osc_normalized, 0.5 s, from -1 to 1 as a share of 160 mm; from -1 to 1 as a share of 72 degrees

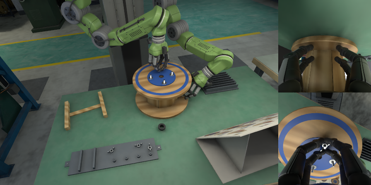R 287 19 180, 1 0 -100, -14 99 0, 0, tips 18 -7 146, 18 5 145, -18 8 146, -18 -4 144. L 386 116 45, -27 -64 -72, 92 -39 -1, 60, tips 19 38 147, 18 -38 147, -18 -38 147, -18 38 147. Base. Camera 887 -326 660, -68 25 -68, 42 90 -9

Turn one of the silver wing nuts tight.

[0.000, 0.001, 0.012, -0.001, 0.001, 0.299, 0.99, 0.000, -0.031, 0.005, 0.000, 0.030, 0.005, 0.000, 0.021, 0.001, 0.000, -0.023, 0.006, 0.000, 0.000, 0.000, 0.000, 0.000, 0.000, 0.29, 0.000, 0.000, 0.000, 0.000, -0.008, 0.002, 0.000, 0.000, 0.000, 0.000, 0.000, 0.000, 0.000, 0.000, 0.000]
